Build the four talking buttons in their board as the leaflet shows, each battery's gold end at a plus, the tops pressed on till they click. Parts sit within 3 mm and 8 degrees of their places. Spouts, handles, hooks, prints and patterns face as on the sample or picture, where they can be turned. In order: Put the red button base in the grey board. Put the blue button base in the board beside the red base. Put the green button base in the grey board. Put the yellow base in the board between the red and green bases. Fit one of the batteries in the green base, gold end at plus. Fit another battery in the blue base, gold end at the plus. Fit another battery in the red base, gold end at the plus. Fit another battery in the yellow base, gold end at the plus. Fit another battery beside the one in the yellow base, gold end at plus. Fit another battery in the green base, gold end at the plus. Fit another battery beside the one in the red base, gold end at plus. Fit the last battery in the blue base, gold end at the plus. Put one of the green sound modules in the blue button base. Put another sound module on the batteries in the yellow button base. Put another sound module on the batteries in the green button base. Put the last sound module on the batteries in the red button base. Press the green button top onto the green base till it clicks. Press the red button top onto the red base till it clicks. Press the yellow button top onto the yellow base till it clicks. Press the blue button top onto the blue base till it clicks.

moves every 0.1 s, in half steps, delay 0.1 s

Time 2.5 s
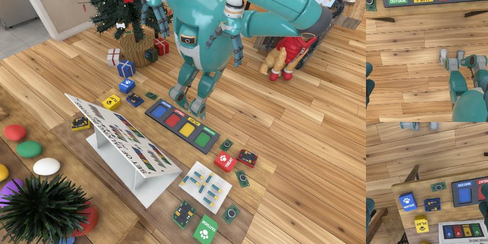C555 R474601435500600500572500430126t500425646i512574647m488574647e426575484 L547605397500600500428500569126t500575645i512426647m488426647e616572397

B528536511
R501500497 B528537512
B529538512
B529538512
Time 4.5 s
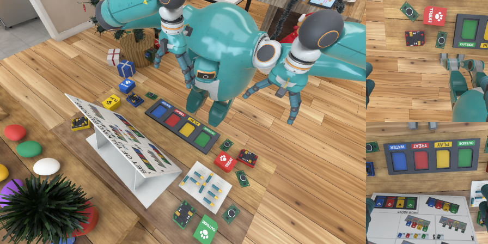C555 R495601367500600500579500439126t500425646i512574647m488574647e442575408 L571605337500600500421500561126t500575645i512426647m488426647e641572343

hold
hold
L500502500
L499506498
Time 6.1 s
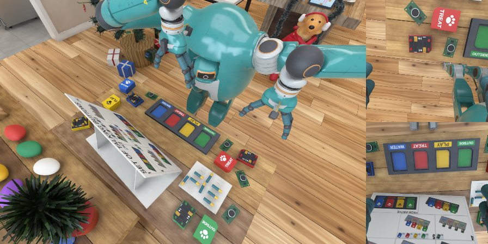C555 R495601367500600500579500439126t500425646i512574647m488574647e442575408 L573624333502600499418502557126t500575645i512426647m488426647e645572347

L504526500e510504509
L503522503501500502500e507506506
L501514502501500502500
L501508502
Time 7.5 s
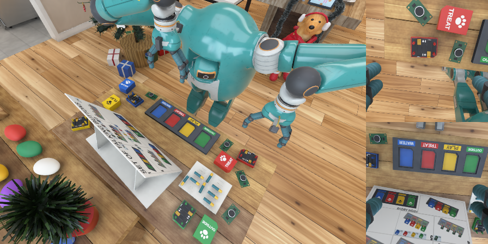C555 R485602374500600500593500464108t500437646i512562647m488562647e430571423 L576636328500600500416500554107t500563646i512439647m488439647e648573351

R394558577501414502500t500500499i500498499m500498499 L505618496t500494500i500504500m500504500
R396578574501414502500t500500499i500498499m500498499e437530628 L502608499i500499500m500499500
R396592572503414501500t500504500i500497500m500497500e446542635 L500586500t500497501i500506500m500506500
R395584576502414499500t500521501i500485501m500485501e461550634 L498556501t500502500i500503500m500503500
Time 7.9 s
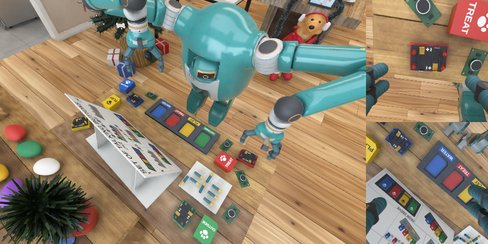C555 R462617391500600499596500526103t500439646i512559647m488559647e416577451 L577659327500600501415499553095t500556646i512444647m488444647e645576345

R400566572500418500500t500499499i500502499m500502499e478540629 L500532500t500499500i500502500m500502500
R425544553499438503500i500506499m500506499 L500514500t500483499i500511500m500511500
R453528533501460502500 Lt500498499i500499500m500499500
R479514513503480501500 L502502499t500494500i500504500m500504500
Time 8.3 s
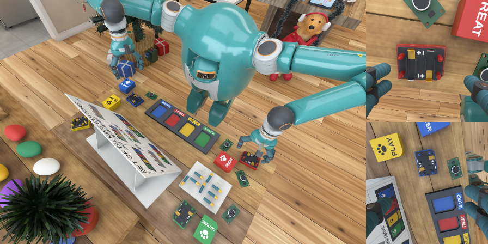C555 R443630405500600500569500573102t500440646i512559647m488559647e413583473 L577665327500600500415500553077t500547646i512453647m488453647e644577344

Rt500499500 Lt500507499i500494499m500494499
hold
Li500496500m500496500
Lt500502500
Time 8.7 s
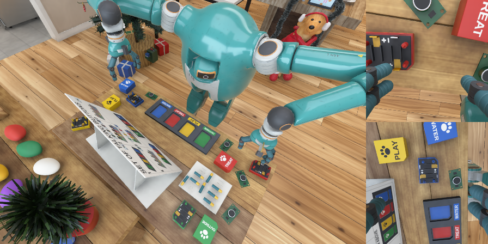C555 R442631406500600500567500575104t500439645i512560647m488560647e413583473 L577666327500600500415500553088t500553645i512448646m488448646e644577344

R500500500
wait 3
Rt500506500i500495500m500495500 L500494500
L501486497
Ri500495500m500495500 L507482491
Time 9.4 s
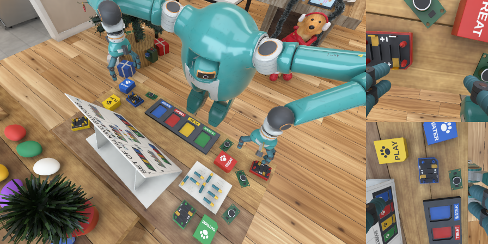C555 R442631406500600500567500574098t500442646i512557647m488557647e413583473 L577665327500600500415500553090t500554645i512447647m488447647e644576344

Ri500495500m500495500 L519484477
Rt500501500 L536496457499498498500
Rt500502500 L547510441499496498500
R500500500t500501500i500498500m500498500 L542516450
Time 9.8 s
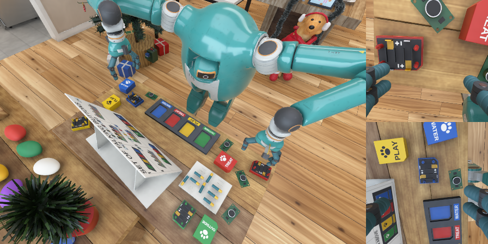C555 R442631406500600500567500574090t500445646i512552647m488552647e413583473 L582663320500600500415500552090t500554645i512447647m488447647e646575347

Rt500510500i500491500m500491500 L525514468
Rt500503500i500498500m500498500 L511508485
Rt500499500i500502500m500502500 L503504497
hold
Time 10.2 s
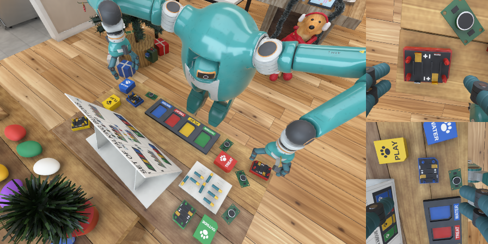C555 R442631406500600500567500574080t500450646i512548647m488548647e413583473 L587665314500600500414500552090t500554645i512447647m488447647e646575347

Rt500498500
Rt500504500i500496500m500496500 L500502500
Rt500506500 L500510500
Rt500506500i500495500m500495500 L498522501
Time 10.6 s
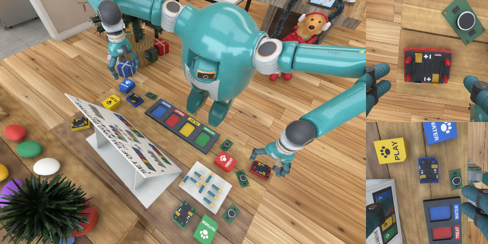C555 R442631406500600500567500574078t500452646i512547647m488547647e413583473 L587667314500600500414500552090t500554645i512447647m488447647e646575347

Rt500503500i500496500m500496500 L498532501
L500536500t500496500i500503500m500503500
Rt500501500 L500532500t500495500i500502500m500502500
Rt500499500i500498500m500498500 L500526500i500502500m500502500
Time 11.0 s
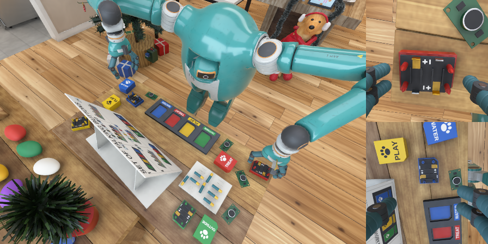C555 R442631406500600500567500574074t500454646i512544647m488544647e413583473 L587673314500600500414500552086t500551645i512448647m488448647e644577344

Rt500505500i500494500m500494500 L500516500t500497500i500504500m500504500
Rt500501500i500499500m500499500 L500508500i500504500m500504500
Rt500501500i500502500m500502500 L500504500t500498500i500504500m500504500
Ri500503500m500503500 Lt500498500i500505500m500505500
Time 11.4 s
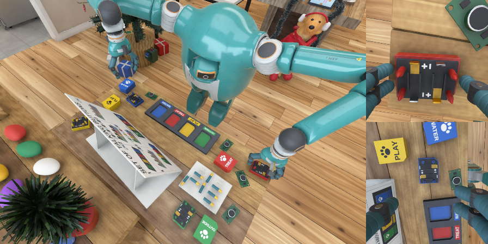C555 R442631406500600500567500574070t500455646i512542647m488542647e413583473 L587676314500600500414500552079t500549645i512452647m488452647e644578343

Lt500498500
Lt500498500i500505500m500505500
Lt500497500i500505500m500505500
Lt500502500i500505500m500505500
Lt500497500i500502500m500502500
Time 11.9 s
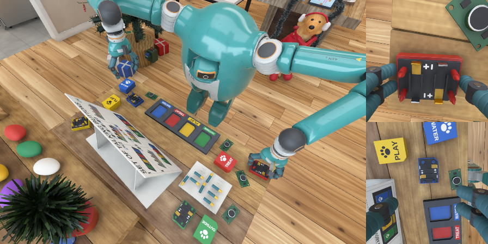C555 R442631406500600500567500574071t500455646i512544647m488544647e413583473 L587676314500600500414500552073t500548645i512457647m488457647e644578343

Lt500490500i500505500m500505500
Lt500484499i500508499m500508499
Li500509499m500509499
Lt500485499i500511499m500511499
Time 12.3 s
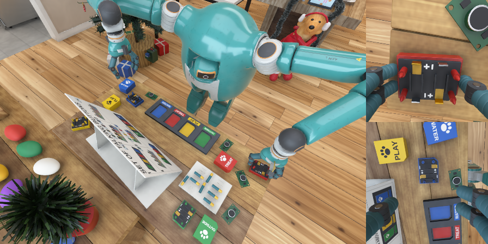C555 R442631406500600500567500574071t500455646i512544647m488544647e413583473 L587676314500600500414500552071t500546645i512458647m488458647e644578343

Li500512499m500512499
L498496501
L498490501
L493480505500502500500
L481468512500510500500
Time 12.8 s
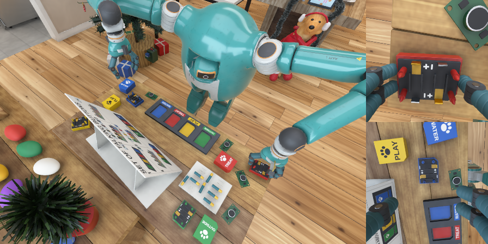C555 R442631406500600500567500574071t500455646i512544647m488544647e413583473 L586674315500600500415500552071t500546645i512458647m488458647e644577344

L457458527500522500500
L425450544500536500500
L403452558502546499500
L399464564503550501500
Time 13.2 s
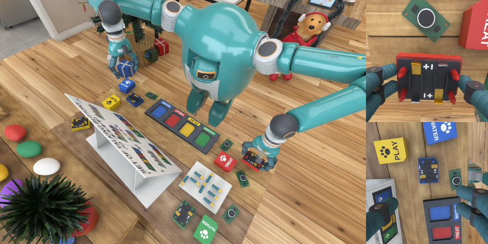C555 R442631406500600500567500574071t500455646i512544647m488544647e413583473 L572663323500600500430501572071t500546645i512458647m488458647e641579339

L399478564503552501500e432526435
L399490564501552502500e414530430
L397496565500552500500e398536428
L400504566503550501500e390540435
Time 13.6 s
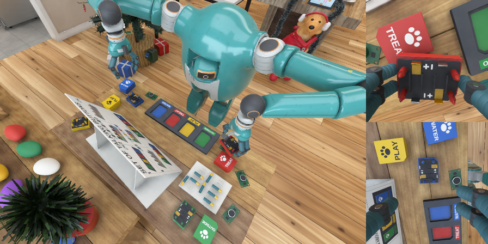C555 R442631406500600500567500574071t500455646i512544647m488544647e413583473 L551660337500600500463501593071t500546645i512458647m488458647e623587324

L399502564503550501500
L399500564501550502500
L399500564501552502500
L400500566501552502500e362522486
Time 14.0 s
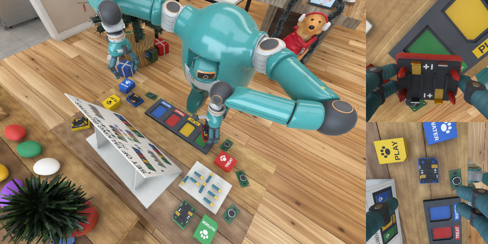C555 R442631406500600501567500574071t500455646i512544647m488544647e413583473 L527661353500600500506500600071t500546645i512458647m488458647e595594315

L400500566501550502500e363516499
L400500566501550502500e368514510
L402504565501552502500e371516524
L401506563501552502500
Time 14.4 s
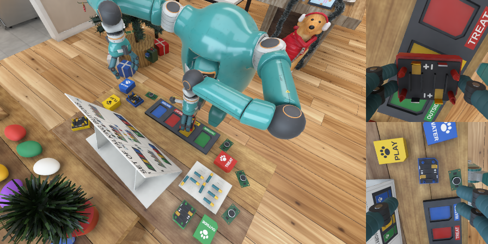C555 R442631406500600501567500574071t500455646i512544647m488544647e413583473 L508661365500600500539500592071t500546645i512458647m488458647e565598317

L413514556501546502500
L441518540501530502500
L468512522501516502500
L488506507
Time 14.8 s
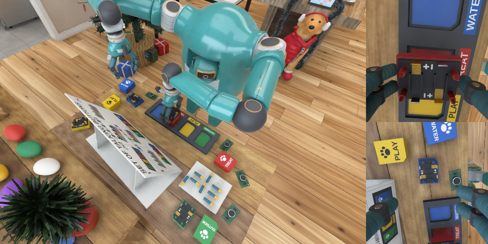C555 R442631406500600501567500574071t500455646i512544647m488544647e413583473 L494664374500600500560500580071t500546645i512458647m488458647e549601323

hold
L502500499500500500500
hold
L504506498
L508520499
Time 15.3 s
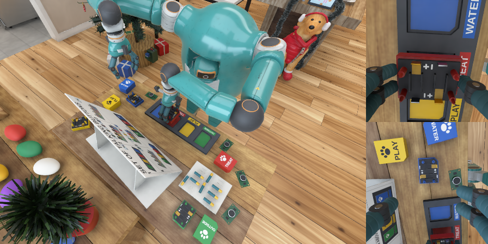C555 R442631406500600500567500574071t500455646i512544647m488544647e413583473 L494664374500600500561500579071t500546645i512458647m488458647e549601323

L511530500500502500500
L508532499
L502528499
L500520500
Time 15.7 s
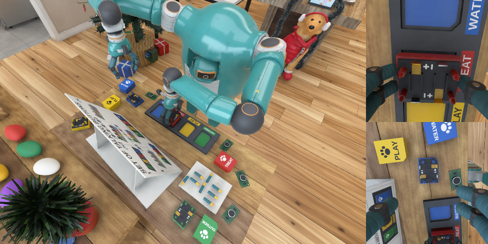C555 R442631406500600500567500574071t500455646i512544647m488544647e413583473 L496670374500600500562500579071t500546645i512458647m488458647e550605323

L500514500
L500512500
L500510500
hold
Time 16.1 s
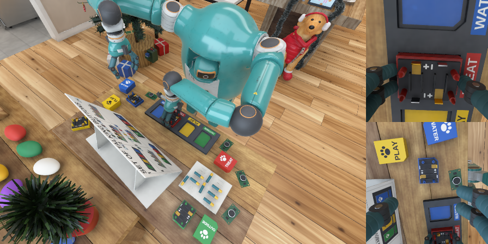C555 R442631406500600500567500574071t500455646i512544647m488544647e413583473 L496673374500600500562500579071t500546646i512458647m488458647e550606323

hold
R499510498 L500504500t500488499i500509499m500509499
R500524500 L500502500t500495500i500503500m500503500
R500546500 L500500500t500501500i500499500m500499500
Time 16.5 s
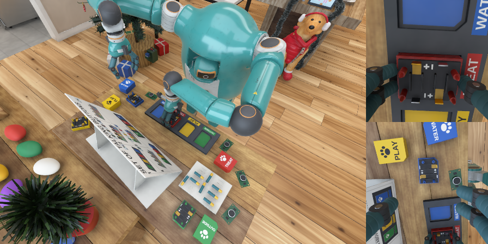C555 R442632406500600500567500574071t500455646i512544647m488544647e413584473 L496673374500600499562501579071t500546645i512458647m488458646e550606323

R500566500 L500498500t500502500i500498500m500498500
R499592498 L500492500t500503500i500497500m500497500
R502610499497500499500 L500484500t500504500i500496500m500496500
R502602499 L500472500i500495500m500495500
